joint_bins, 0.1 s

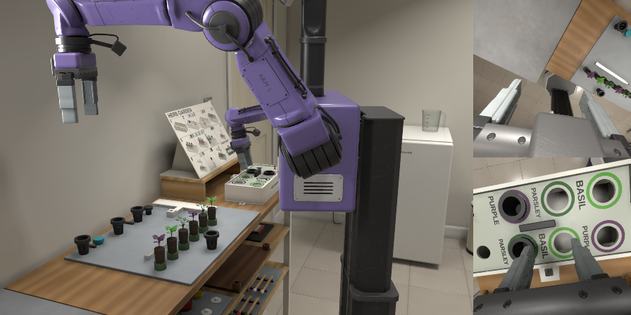R joints 97 100 68 65 -54 -108 17, 248 -732 120, -24 7 -97, 29 96 0, 58. L joints 154 12 22 69 16 -110 51, 543 219 485, 0 0 -100, 0 -100 0, 94. Torso joints 821. Base. Camera 153 1105 613, 7 -97 -24, -100 -7 -1

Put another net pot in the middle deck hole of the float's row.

127 129 129 146 125 131 141 158 128 128 128 128 128 128 128 255 128 128 128 128
